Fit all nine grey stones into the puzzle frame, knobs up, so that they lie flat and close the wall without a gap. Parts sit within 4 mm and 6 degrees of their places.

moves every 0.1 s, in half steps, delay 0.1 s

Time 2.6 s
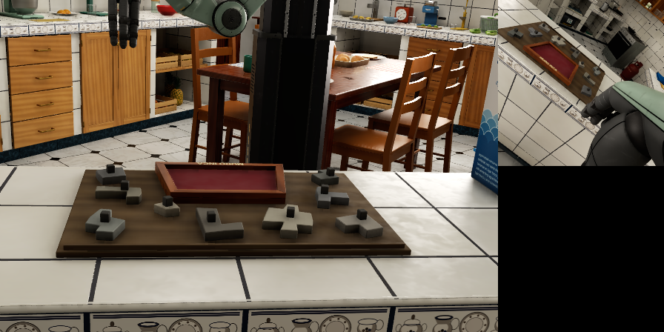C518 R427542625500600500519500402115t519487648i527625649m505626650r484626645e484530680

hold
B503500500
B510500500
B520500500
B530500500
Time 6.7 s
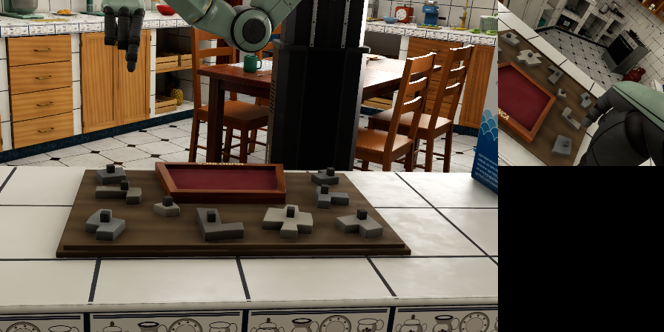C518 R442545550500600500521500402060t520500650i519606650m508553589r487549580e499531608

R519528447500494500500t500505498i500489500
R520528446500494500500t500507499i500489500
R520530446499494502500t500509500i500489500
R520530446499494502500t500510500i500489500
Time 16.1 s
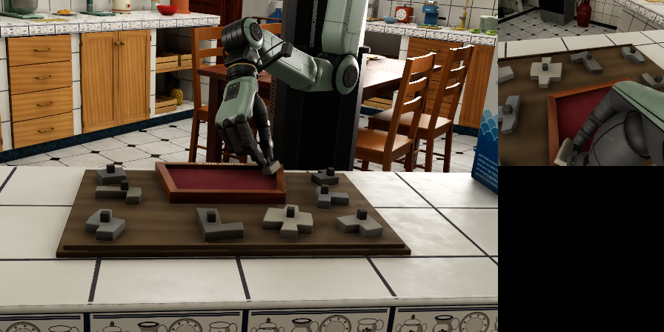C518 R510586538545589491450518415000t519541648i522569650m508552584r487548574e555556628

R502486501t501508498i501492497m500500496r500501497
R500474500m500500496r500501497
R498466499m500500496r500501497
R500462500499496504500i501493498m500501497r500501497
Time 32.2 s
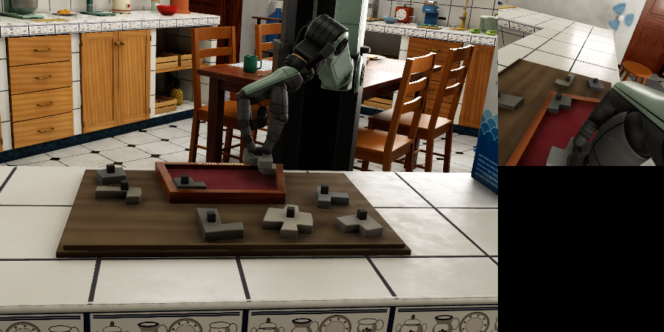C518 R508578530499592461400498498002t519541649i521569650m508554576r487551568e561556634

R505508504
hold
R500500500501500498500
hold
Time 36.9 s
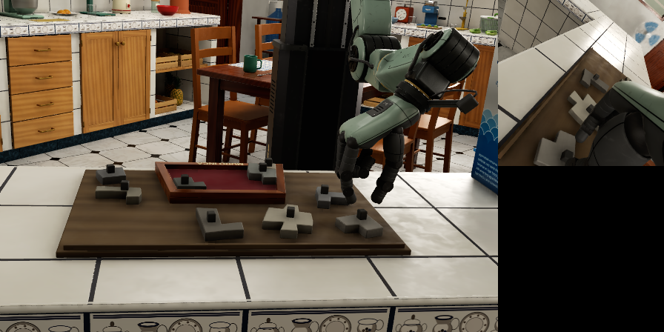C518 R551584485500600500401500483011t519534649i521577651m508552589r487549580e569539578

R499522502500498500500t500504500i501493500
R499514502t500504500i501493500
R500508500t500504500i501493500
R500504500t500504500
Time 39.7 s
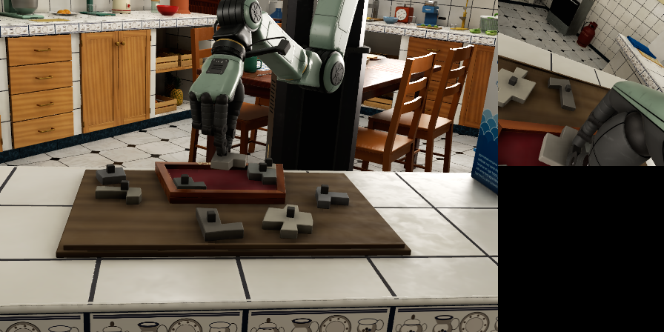C518 R488575520505600497468499405002t519540649i522567651m508554576r487552568e544552612

R415508545500458500500
R429516538498466499500
R449526528501476498500
R470528517503484499500
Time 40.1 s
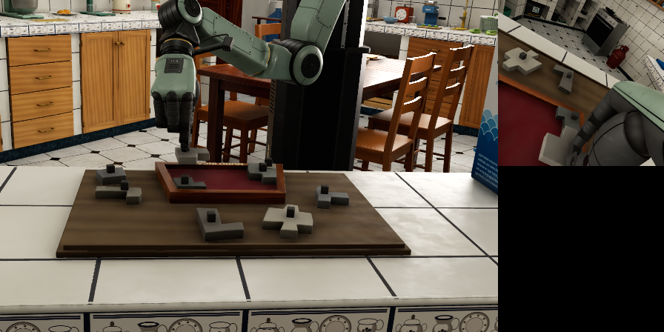C518 R469579530508600498498498400002t519540649i522567651m508554576r487552568e527547610

R488520508
R497506501499498502500
hold
hold
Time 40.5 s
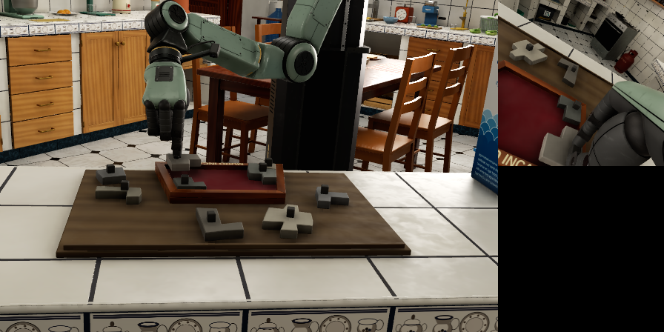C518 R468582531508600498502498400002t519540649i522567651m508554576r487552568e526547610

hold
R500502500
R500504500501502503500
R500506500
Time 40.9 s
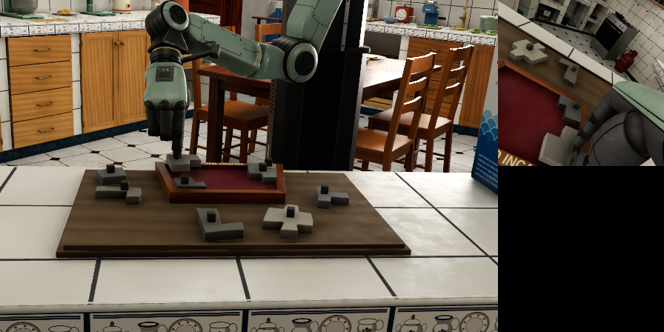C518 R468582531507600499502498400002t519540649i522567651m508554576r487552568e526547610

R502506501500500500500
R500506500
R497504501
R497504503
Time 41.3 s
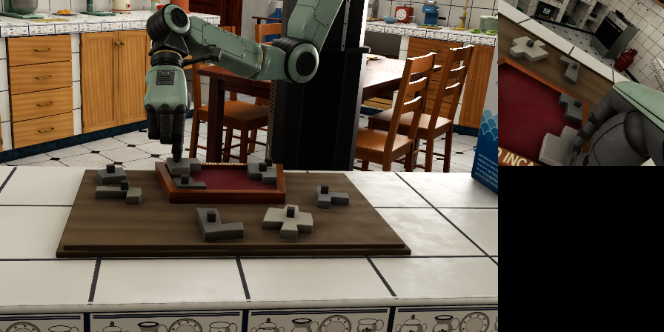C518 R468584531507600499501499400002t519540649i522567651m508554576r487552568e527547610

R495506502
R495508502
R497506501
R500504500
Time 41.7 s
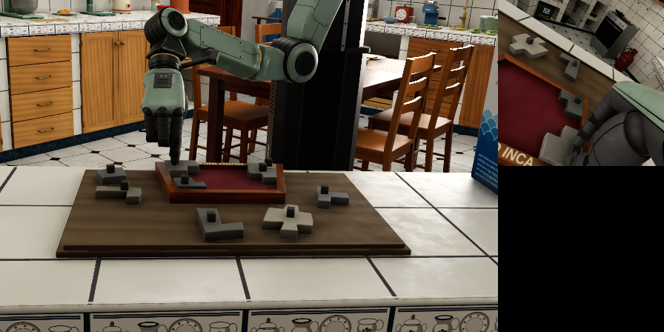C518 R467585532507600499501499400002t519540649i522567651m508554576r487552568e526547610

hold
hold
hold
R500500500t501505499i501495499
R500502500t500501500i500499500
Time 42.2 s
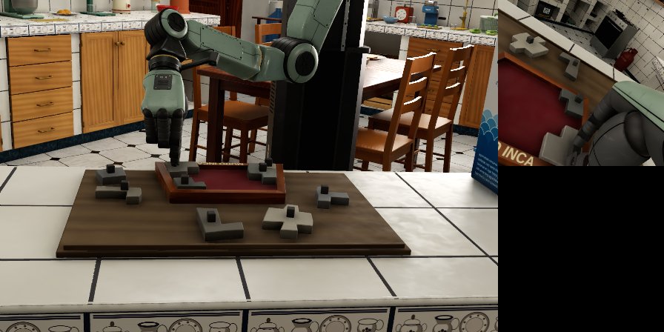C518 R467586532507600499501499400002t520540649i522567651m508554576r487552568e527547610

R500500500t500499500i500501500
R500498500
R500490500t500499500i500501500
R497482501t500499500i500501500
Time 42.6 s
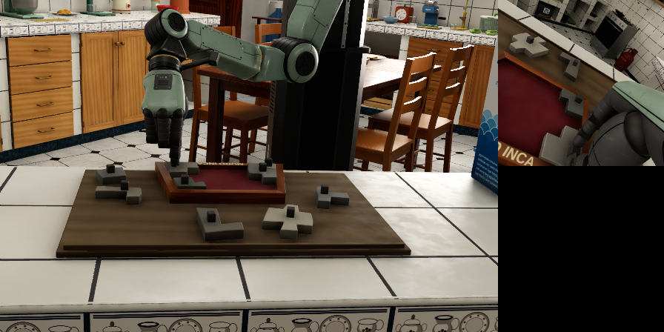C518 R467586532507600499501499400004t519538649i522569651m508554576r487552568e527547610

R492476499500498500500t500495499i499505499
R482474496500494500500t500492500i499510499m500498504r500498505
R462478488501488503500t500494500m500499504r500497508
R442484483500482504500t500497500m500499509r500497508
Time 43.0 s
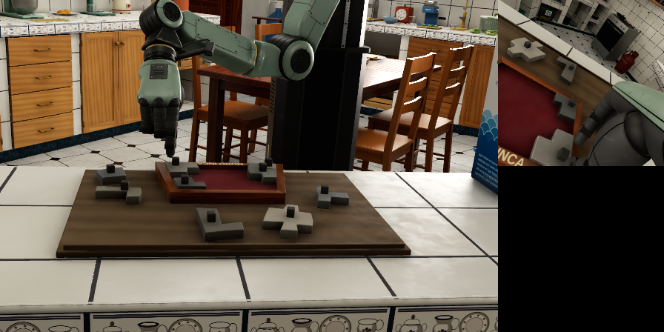C518 R462580531506600499506499400014t519532649i521577650m508552579r487549572e521544607

R430492481500478504500t500501500r500499507
R427496479500476504500m500500504
R428498480500476506500m499500503r500500503
R437502481498480506500m499500503
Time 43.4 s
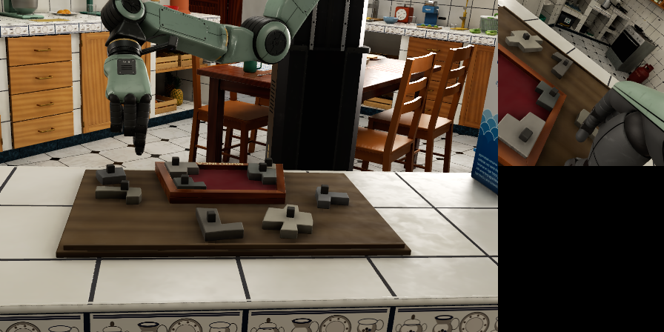C518 R448579527503600500522500402014t519532649i521579650m508552585r487548579e509535601

R448508485499484504500
R463510491500488504500m500500503
R479508494499492504500
R492504497
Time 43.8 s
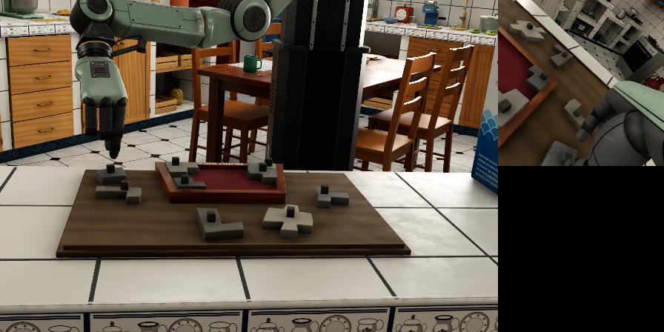C518 R437581524501600500534500406014t519533649i521579650m508552589r487548579e495522595

hold
R502500501
hold
R500508500t500502500i500498500
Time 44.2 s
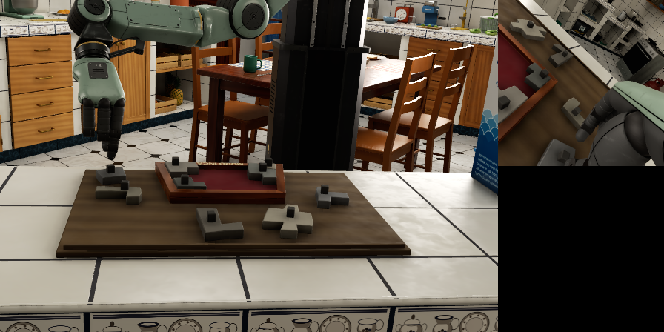C518 R437581524500600500534500406014t519533649i521579650m508552590r487548579e495522595

R500524500t500505500i500496500
R500536500i500496500
R501532498t500504500i500495500
R501520498t500504500i500495500
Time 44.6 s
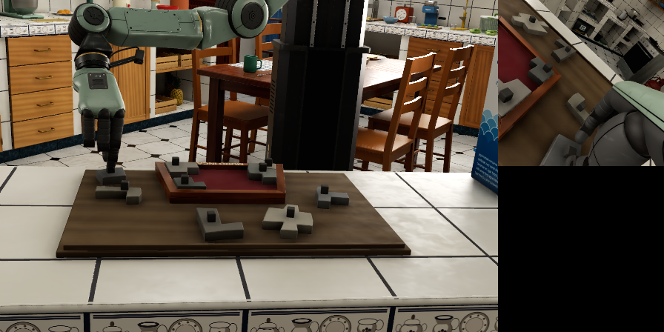C518 R437587524500600500534500406008t520537649i521576650m508552590r487548579e495521595

R500510500t500504500i501495500
R500506500t500504500i501495500
R500502500t500504500i501495500
Rt500499500i500495500
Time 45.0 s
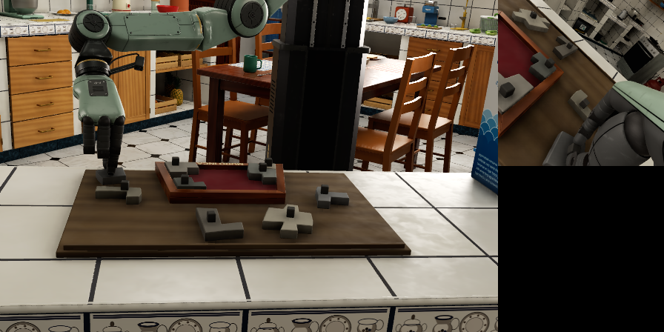C518 R437589523500600500534500406002t520540649i522571650m508552590r487548579e495521594

Rt500502499i500498499
Rt501507498i501495498m500500498r500500498
Rt501512497i501492497m500499496r500500496
Rt501512497
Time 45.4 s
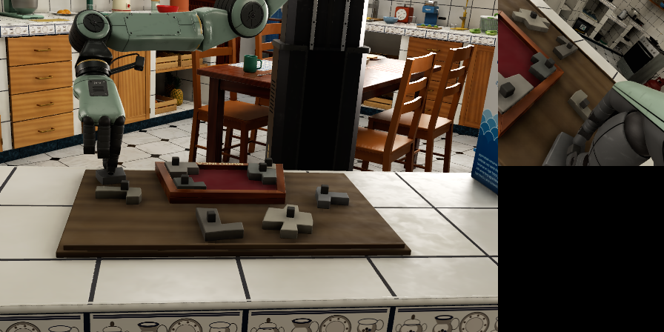C518 R437589523500600500534500406001t520540649i522569650m508552589r487548578e495521594

Rt501510497m500500496r500500496
R500492500m500500496r500500497
R504480500t501508497m500500496r500500497
R511466498502502501500t501508498m500500496r500501497
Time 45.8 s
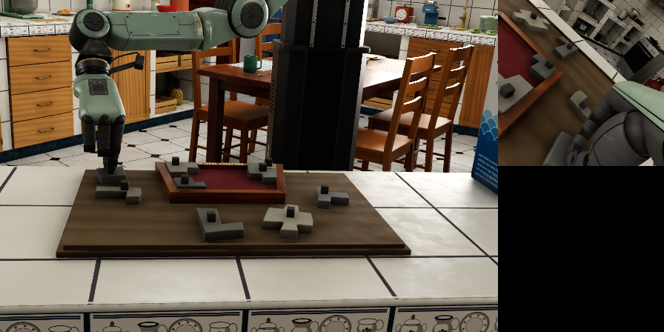C518 R437588523500600500534500406000t520542648i521569650m508552584r487548574e495521594

R527458497500504500500m500500496r500501497
R544458495500506500500m500500496r500501497
R560460494501506498500i501492498m500500496r500501497
R574470491501508498500m500501497
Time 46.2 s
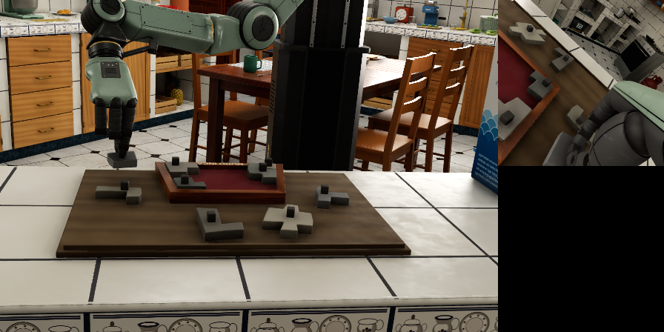C518 R446578522500600500530500405000t520542649i521569650m508552578r487550569e504530597

R585480489501512498500t500508498r500501498
R596488488499512497500
R605494488499512497500m500501499r500502499
R612500486501514498500
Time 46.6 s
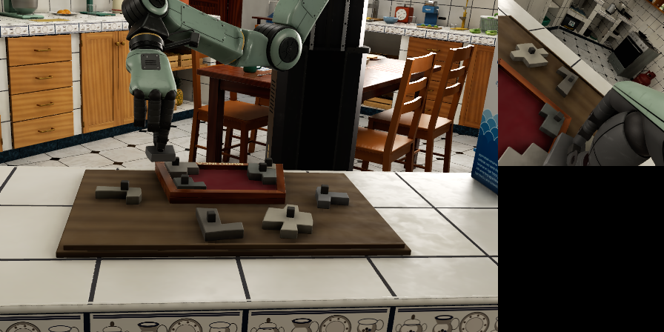C518 R464575520500600499522499403000t519542649i521569651m508553576r487551568e515539599

R614500485501516498500
R614500487499514497500
R614500487499514497500
R605504488499514497500
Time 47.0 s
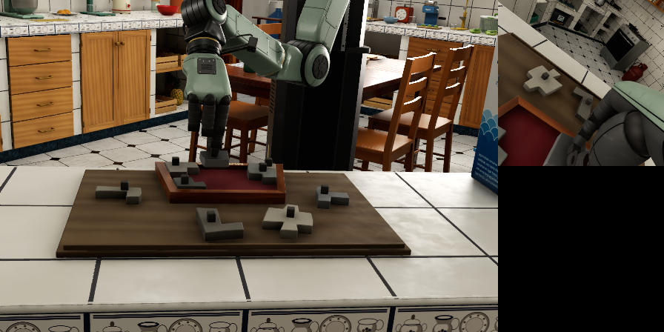C518 R489575517501600499511499401001t519542649i521569651m508554576r487552567e533548605

R587510489499510497500
R565518492501508498500
R543524494
R522520498499502497500
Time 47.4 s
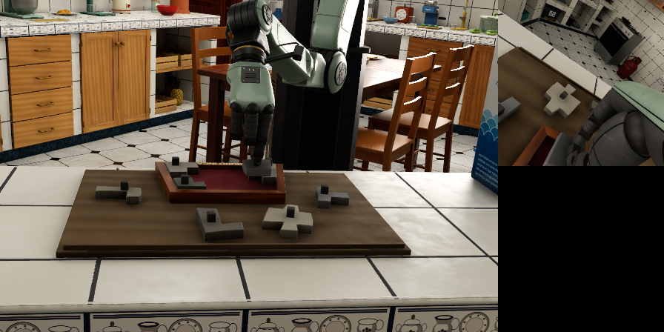C518 R507578514501600499503499400001t519542649i521569651m508554576r487552567e545552610

hold
R500502500
R500500500
hold
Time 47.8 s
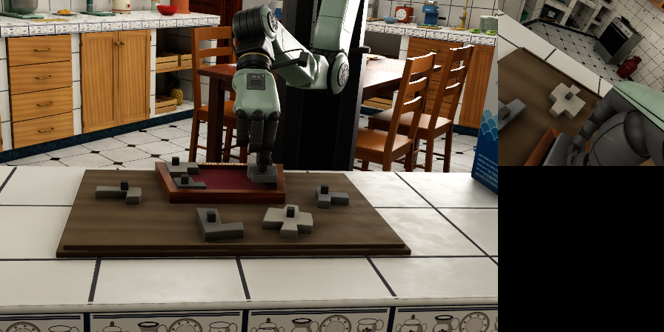C518 R509580514502600499502499400001t519542649i521569651m508554576r487552567e547553612

R499500502499502502500
R499504502499504502500
R501506503499504502500
R499508502
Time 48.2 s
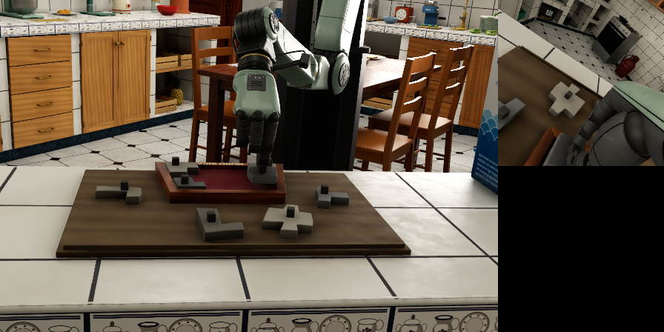C518 R509581514501600498500498400001t519542649i521569651m508554576r487552567e547553613

R500508500
R500508500
R500508500
R500508500
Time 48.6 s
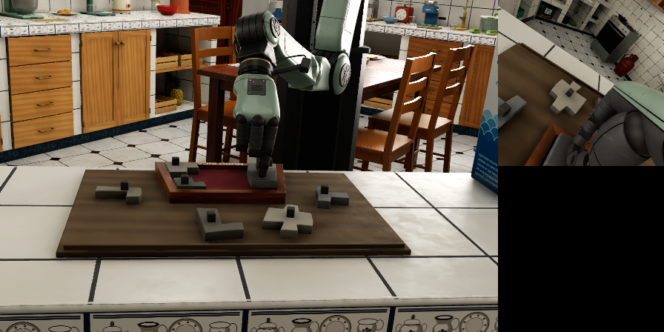C518 R509583514501600498500498400001t519542649i521569651m508554576r487552567e548553614

R502508501
R503508499498502499500
R503508497
R503506499
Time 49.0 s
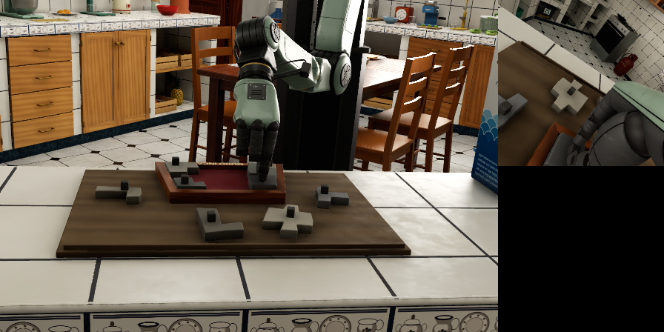C518 R509585514501600497499497400001t519542649i521569651m508554576r487552567e549554614

R500504500t501507498
R500502500
hold
hold
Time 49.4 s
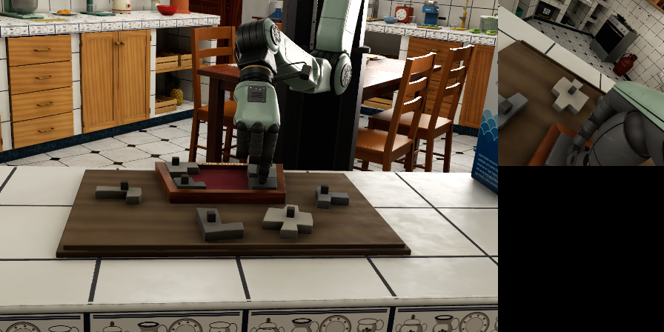C518 R509586514501600497499497400001t519541649i521569651m508554576r487552567e549554615

R500502500t501504499i501496499
Rt500501500i500499500
Rt500499500i500501500
R500498500
R500492500t500499500i500501500
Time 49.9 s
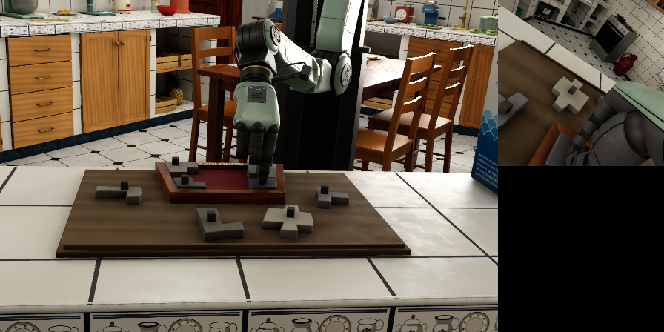C518 R509586514501600497499497400003t519540649i521570651m508554576r487552567e549554615

R500484500t500499500i500501500
Rt500496500i499505500
R500496500t501493499i499509499m500499506r500498505
Rm500499505r500496508
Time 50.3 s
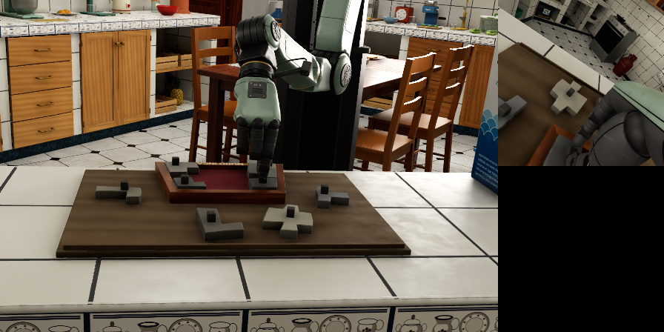C518 R509584514501600497499497400005t519538649i521571651m508554576r487552567e549554614

Rt500497500m500499509r500497509
R500498500m500500505r500499507
R500488500m500501505e499490497
R500474500m500500503r500500503e499474497
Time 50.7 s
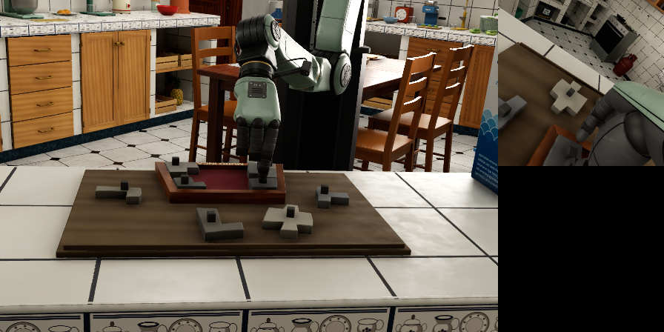C518 R509583514501600497499497400014t519533649i521579650m508552585r487549577e548553614

R500460500m500500503e499462497
R502452501m500500503e499458497
R502452501e499458497
R500458500e499458497
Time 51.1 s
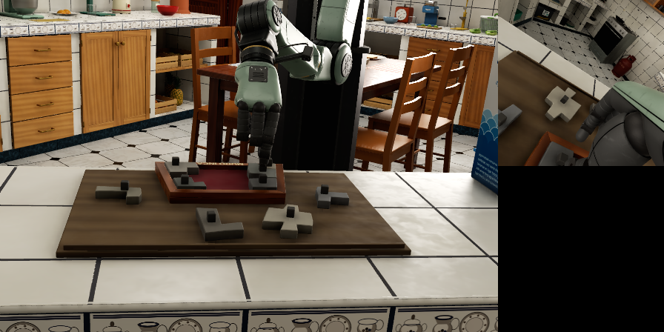C518 R509575514501600497499497400014t519533649i521579650m508552588r487548580e548546614

R500466500e500460500
R500482500e501468503
hold
hold
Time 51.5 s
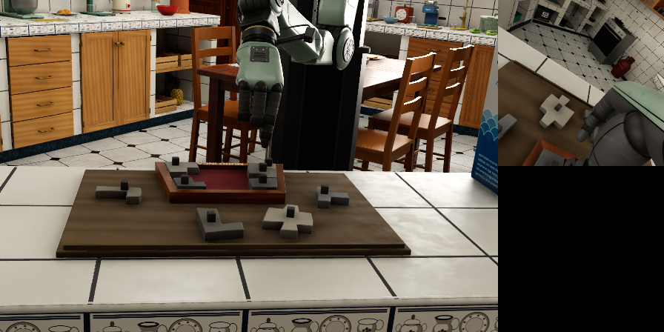C518 R509568514501600497499497400014t519533649i521579650m508553589r487548580e548538614

hold
hold
hold
R504500500500494500500m500500501
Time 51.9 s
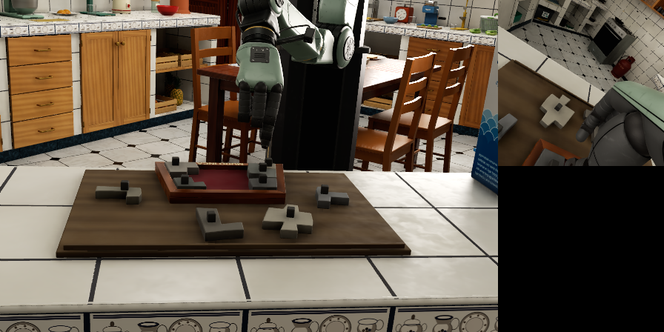C518 R509568514501600497499497400014t519533649i521579650m508553589r487548580e548538614

R513504500502484501500
R522510499502472501500
R532514499500458500500
R544518497500444500500
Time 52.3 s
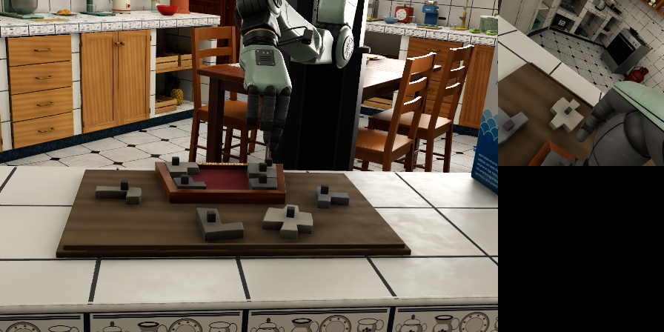C518 R513570514501600498515498401014t519533649i521579650m508553590r487548580e548537613

R552522498502432501500
R555524497502428501500
R556524497503428499500
R556524497503428499500
